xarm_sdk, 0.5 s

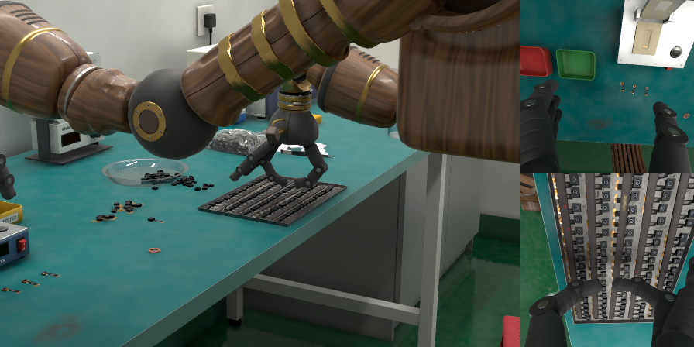R 525 -361 26, 3 0 -100, 99 10 3, 14, tips 0 -16 128, 23 103 129, 0 15 131, -23 101 130. L 699 237 136, 0 0 -100, 0 -100 0, 126, tips 0 76 145, 23 -74 147, 0 -74 147, -23 -74 147. Camera -157 994 485, 46 -84 -28, -88 -48 0
right.set_servo_cartesian([525.4, -360.7, 25.8, 178.2, 0.1, 95.6])
right.set_gripper_position(92)
right.move_thumb(0.0, -16.5, 128.5)
right.move_index(23.0, 102.6, 128.8)
right.move_middle(0.0, 14.8, 130.7)
right.move_ring(-23.0, 101.4, 130.3)
left.set_servo_cartesian([699.1, 236.7, 136.5, -180.0, 0.1, 0.0])
left.set_gripper_position(850)
left.move_thumb(0.0, 75.8, 144.9)
left.move_index(23.0, -74.1, 146.5)
left.move_middle(0.0, -74.1, 146.5)
left.move_ring(-23.0, -74.1, 146.5)

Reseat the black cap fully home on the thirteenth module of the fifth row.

right.set_servo_cartesian([490.4, -384.5, 19.2, 177.4, 0.1, 90.5])
right.set_gripper_position(95)
right.move_thumb(0.0, -16.3, 128.5)
right.move_index(23.0, 103.4, 128.8)
right.move_middle(0.0, 14.3, 130.7)
right.move_ring(-23.0, 103.2, 129.3)
left.set_servo_cartesian([699.1, 236.7, 136.7, -180.0, 0.0, 0.0])
